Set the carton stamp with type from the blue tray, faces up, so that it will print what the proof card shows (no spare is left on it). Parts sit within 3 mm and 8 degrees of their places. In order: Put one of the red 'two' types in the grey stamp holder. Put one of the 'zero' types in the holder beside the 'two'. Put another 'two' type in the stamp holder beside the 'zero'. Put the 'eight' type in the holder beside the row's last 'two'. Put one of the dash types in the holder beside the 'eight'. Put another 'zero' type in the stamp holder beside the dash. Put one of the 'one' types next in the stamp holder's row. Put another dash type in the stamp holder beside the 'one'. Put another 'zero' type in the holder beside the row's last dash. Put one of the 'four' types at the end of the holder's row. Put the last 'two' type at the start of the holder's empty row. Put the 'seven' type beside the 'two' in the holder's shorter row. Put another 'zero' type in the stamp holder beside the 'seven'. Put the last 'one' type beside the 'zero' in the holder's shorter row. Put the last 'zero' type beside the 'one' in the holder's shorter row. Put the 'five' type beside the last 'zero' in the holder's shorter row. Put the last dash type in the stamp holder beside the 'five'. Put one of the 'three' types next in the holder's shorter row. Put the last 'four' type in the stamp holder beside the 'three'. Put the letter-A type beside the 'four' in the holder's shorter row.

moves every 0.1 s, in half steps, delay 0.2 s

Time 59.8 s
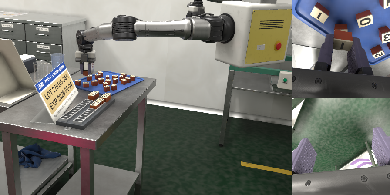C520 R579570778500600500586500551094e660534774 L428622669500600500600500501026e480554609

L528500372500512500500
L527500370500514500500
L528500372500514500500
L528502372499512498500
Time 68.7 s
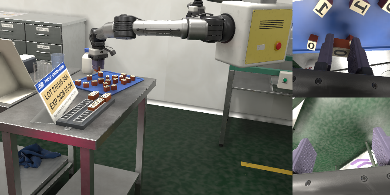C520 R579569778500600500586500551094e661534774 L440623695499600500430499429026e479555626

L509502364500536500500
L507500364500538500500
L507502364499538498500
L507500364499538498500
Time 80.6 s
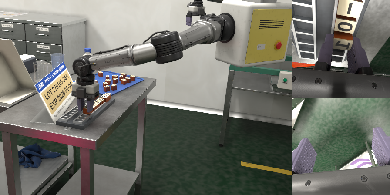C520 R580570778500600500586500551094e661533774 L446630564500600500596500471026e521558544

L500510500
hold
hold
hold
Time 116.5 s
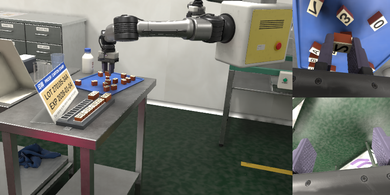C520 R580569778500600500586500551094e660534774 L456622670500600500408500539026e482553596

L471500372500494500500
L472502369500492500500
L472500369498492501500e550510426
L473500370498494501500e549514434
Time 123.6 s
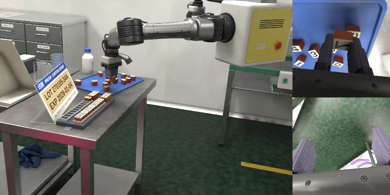C520 R579569778500600500586500551094e660534774 L461623657500600500439500421026e487553583

L465502402500404500500e539516442
L465500402500404500500
L466500404500404500500
L465500402500404500500
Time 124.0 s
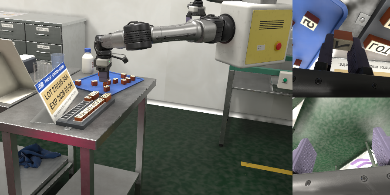C520 R580569778500600500586500551094e660534774 L454622637500600500496500400026e495555569

L463500403500404500500
L465502402500404500500e529508468
L466504404500408500500e529508470
L466506408498420501500e521510480
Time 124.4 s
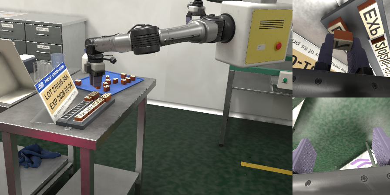C520 R580570778500600500586500551094e660534774 L447622617500600500560500420026e502556560

L473514427498442501500
L482520452500466500500
L492516476500486500500
L497506492
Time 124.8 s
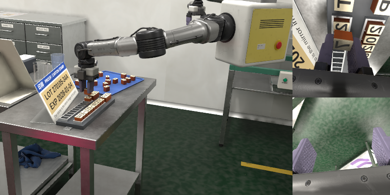C520 R580569778500600500586500551094e661533774 L441623600500600500592500461026e507558555

hold
hold
L501512502
L501526502
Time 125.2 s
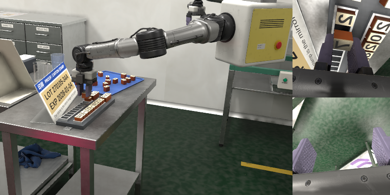C520 R580570778500600500586500551094e661534774 L439625595500600500596500471026e507558555

L501528502
L499522503
L498518501
L499516498
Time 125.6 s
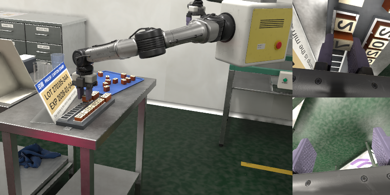C520 R580569778500600500586500551094e661534774 L439630596500600500596500471026e506558556

L500512500
L501508502
L500504500
L500502500
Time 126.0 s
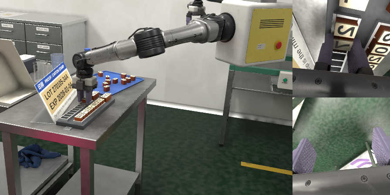C520 R580570778500600500586500551094e660534774 L439633596500600500596500471026e505558557

hold
hold
L500502500500500500510
L500502500500500500509
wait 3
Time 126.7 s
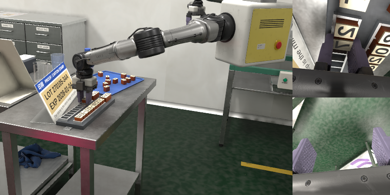C520 R579570778500600500586500551094e660534774 L439633596500600500596500471030e505558557

hold
L500486500
L501466502
L500454526500502500500
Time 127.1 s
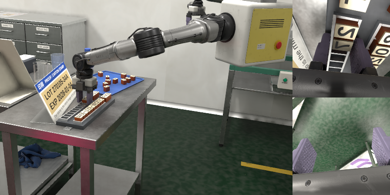C520 R580570778500600500586500551094e661534774 L439633596500600500596500471035e505558557

L499458567500504500500e481500519
L499470604500510500500e462500541
L500486625500514500500e449496558
L501496629500518500500
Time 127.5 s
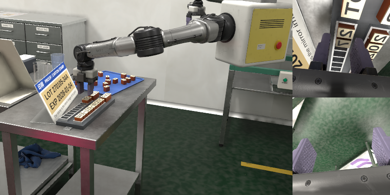C520 R580570778500600500586500551094e661534774 L439625604500600500595500469035e505557558

L500500632500520500500
L500500632500522500500
L498500633500522500500
L498498633500524500500
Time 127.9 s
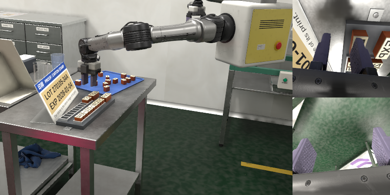C520 R580570778500600500586500551094e660534774 L439624631500600500590500457035e494555571

L500498632500522500500
L500500632500522500500
L502502631500522500500
Re500502500 L500500632503524501500e476494616
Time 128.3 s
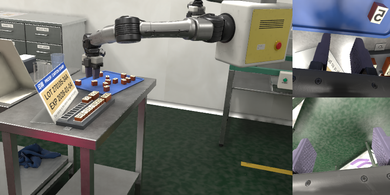C520 R579570778500600500586500551094e660534774 L439624654500600499583500444035e484553591

L500498632503522501500e484494621
L499496630500522500500
L499500630500522500500
L501506627500520500500
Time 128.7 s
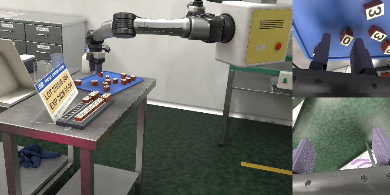C520 R580570778500600500586500551094e660534774 L439624685500600500572500430035e479552615

L501514622501518502500
L501524596501514502500
L500534561
L499532524
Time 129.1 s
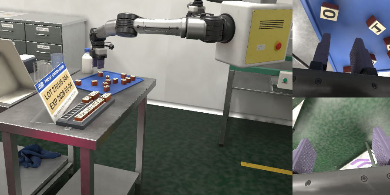C520 R579569778500600500586500551094e660534774 L439626711500600500561500421035e481555642

hold
hold
L498498501500502500500
hold
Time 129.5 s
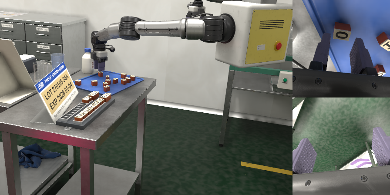C520 R580570778500600500586500551094e660534774 L439630716500600500560500420035e484560652

hold
hold
L500516500
L500530500500502500500e505510511
L503534501
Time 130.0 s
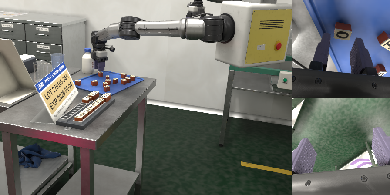C520 R580570778500600500586500551094e660534774 L439630716500600500559500419035e484560652

L500526500
L500516500
hold
hold
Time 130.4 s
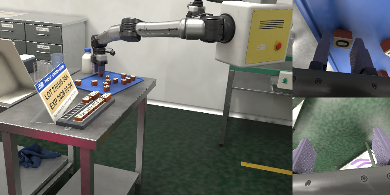C520 R580570778500600500586500551094e660534774 L439636716500600500558500419035e485562654

L500500500500500500496
hold
hold
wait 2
L500500500500500500496
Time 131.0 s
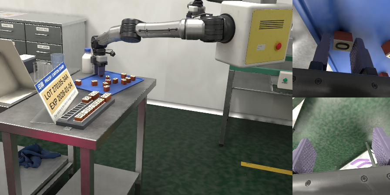C520 R580570778500600500586500551094e660534774 L439637716500600500558500419035e485563654

hold
L500500500500500500496
hold
L500500500500500500496
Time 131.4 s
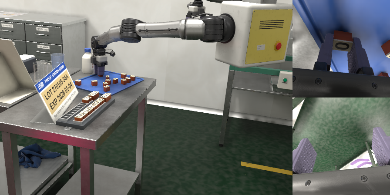C520 R580570778500600500586500551094e660534774 L439637716500600500558500419027e485563654

hold
L500496500
L500492500
L500474500
L499456498
L499440487500498500500
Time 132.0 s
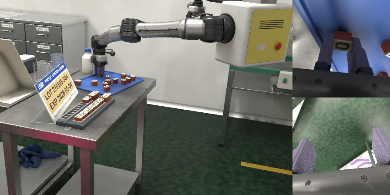C520 R580570778500600500586500551094e660534774 L439636716500600500558500419026e485563654

L499440468
L498452428500494500500
L497472393500490500500e474466384
L497488370499484498500
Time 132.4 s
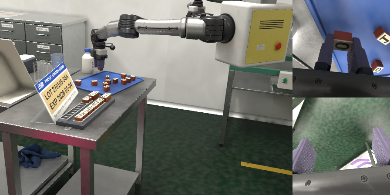C520 R580569778500600500586500551094e660534774 L439626714500600500559500419026e482556648

L500498368499482498500
L500502368500480500500
L499502371500478500500
L497500367499478498500
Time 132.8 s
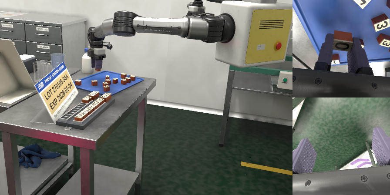C520 R579570778500600500586500551094e660534774 L439622690500600500567500426026e479551623

L497500370499478498500
L498500369500478500500
L499500371500478500500
L498502369500478500500
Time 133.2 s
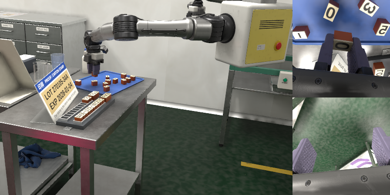C520 R580570778500600500586500551094e660534774 L439622666500600500576500435026e482552598

L497500370499478498500
L498500369499478498500e550514414
L498500369500480500500e552518420
L498502369500480500500e553522427
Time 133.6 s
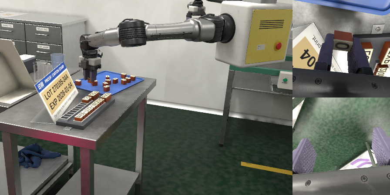C520 R580570778500600500586500551094e660534774 L438622636500600500586500450026e490554577

L498502372500480500500
L498504376500482500500
L500506387498484501500
L499514416498490501500
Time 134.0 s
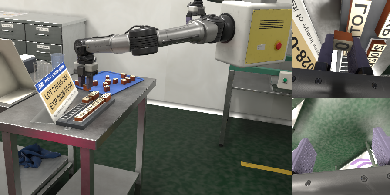C520 R580570778500600500586500551094e660534774 L438622609500600500593500463026e501558561

L499520449500494500500
L498516478
hold
hold
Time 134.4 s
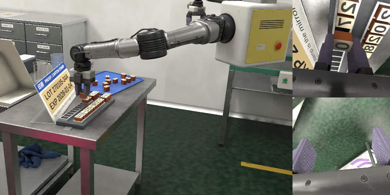C520 R580570778500600500586500551094e660534774 L438625591500600500596500471026e508558555

hold
L501514502
L501526502
L500528500
L500522500
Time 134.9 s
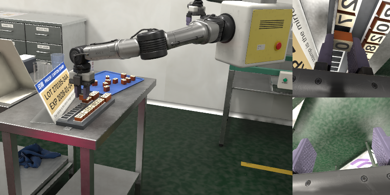C520 R580570778500600500586500551094e660534774 L437626590500600500596500471026e508558555

L500518500
L500516500
L500514500e499510503
L500510500e500510500
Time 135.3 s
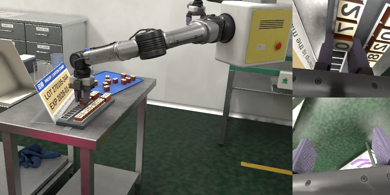C520 R579569778500600500586500551094e660534774 L437631590500600500596500471026e507559556

Le498502501
hold
hold
hold
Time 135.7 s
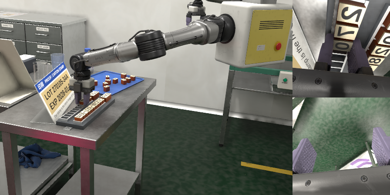C520 R580570778500600500586500551094e660535774 L437633590500600500596500471026e507560556

L500502500500500500510
L500502500500500500509
hold
hold
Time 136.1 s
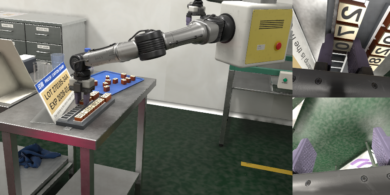C520 R579570778500600500586500551094e660534774 L437633590500600500596500471026e506560556

L500496500
L501478502
L502458511500502500500
L507454545500506500500
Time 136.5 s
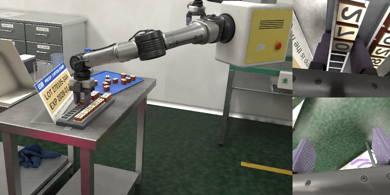C520 R580570778500600500586500551094e660534774 L437633590500600500596500471035e506560556

L514462586500514500500
L519478620500524500500
L521490631500532500500
L520498634500538500500
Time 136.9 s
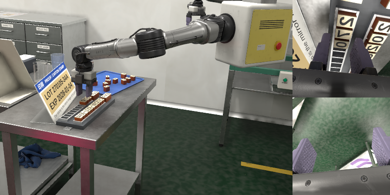C520 R580570778500600500586500551094e660534774 L439625599500600500594500466035e506558557

L522500633500540500500
L521500635500540500500
L522500633500540500500
L520500634500542500500
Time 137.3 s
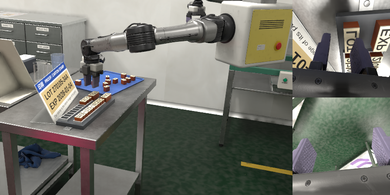C520 R580570778500600500586500551094e660534774 L443624626500600500583500444035e496555568

L522500633500542500500
Re500500500 L521498635500540500500e459486604
L522500633502540499500e462484609
L520498634502540499500e470484613
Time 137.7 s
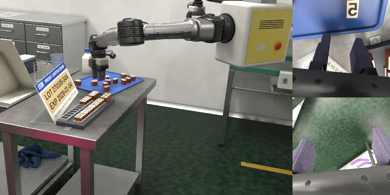C520 R579570778500600500586500551094e660534774 L448624653500600499563500422035e486554586

L521502631500540500500
L521508628500536500500
L520516615500530500500
L515530580500520500500
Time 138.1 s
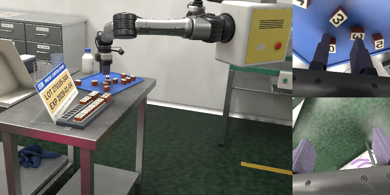C520 R579570778500600500586500551094e660534774 L452624681500600500538499408035e480551609

L506534543501510502500
L501526513501504502500
L499510503
hold
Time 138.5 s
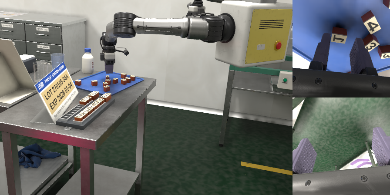C520 R580569778500600500586500551094e660534774 L455629699500600499523499403035e479553626

hold
L499514498
L501528497e500508507
Re500496500 L502534499e497508511
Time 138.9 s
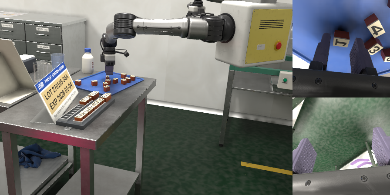C520 R579569778500600500586500551094e660534774 L455630699500600500523500403035e479554627

L501526502e501508509
Le500506504
L500508500
hold
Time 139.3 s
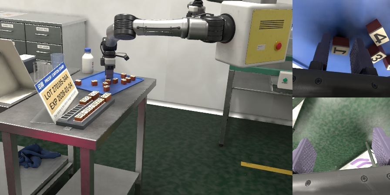C520 R580569778500600500586500551094e660534774 L455636699500600500523500403035e479555629

hold
L498498501500500500496
hold
L500500500
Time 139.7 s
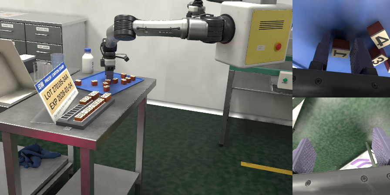C520 R580569778500600500586500551094e660534773 L455637699500600500523500403035e479556629

hold
L500500500500500500496
L500500500
L500500500500500500496
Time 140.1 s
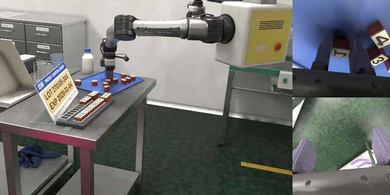C520 R580570778500600500586500551094e660534773 L455637699500600500523500403031e479556629

hold
L500500500500500500496
L500498500
L500492500
L500474500
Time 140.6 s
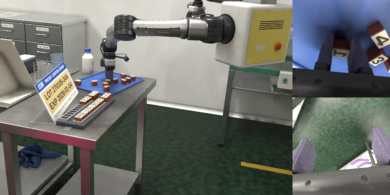C520 R580570778500600500586500551094e660534773 L455637699500600500523500403026e479556629

L499454498
L498440485500504500500e496472472
L494438464500510500500e499472453
L487454426499524498500e502480423
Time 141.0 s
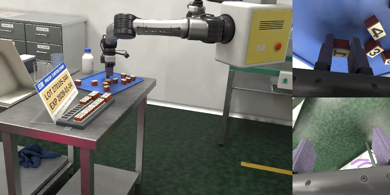C520 R580570778500600500586500551094e660534773 L455630699500600500523500403026e479554627

L480474390499538498500
L479490369500556500500
L478498367500570500500
L478500370500576500500
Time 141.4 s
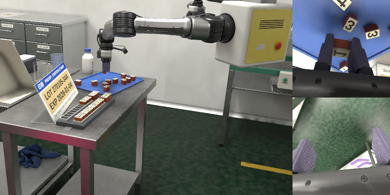C520 R579569778500600500586500551094e660534774 L452622682500600500502500400026e479550612

L478500370500578500500
L478500367498578501500
L478502367498578501500
L478502370500578500500
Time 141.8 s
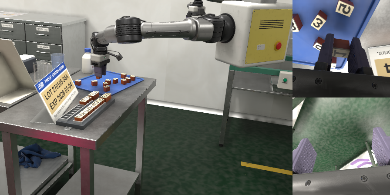C520 R580569778500600500586500551094e661534774 L448622655500600501451500413026e485553589

L478500370499580498500e550516422
L478500367498580501500e552520425
L479500369498578501500e552516432
L478502367498578501500e548510441
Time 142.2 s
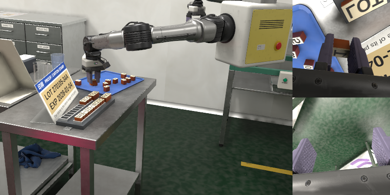C520 R580570778500600500586500551094e661534774 L443622628500600500412500452026e494555570

L478500370500578500500e545508451
L478502375500570500500e538508459
L480506385500558500500e531510471
L485516415498540501500
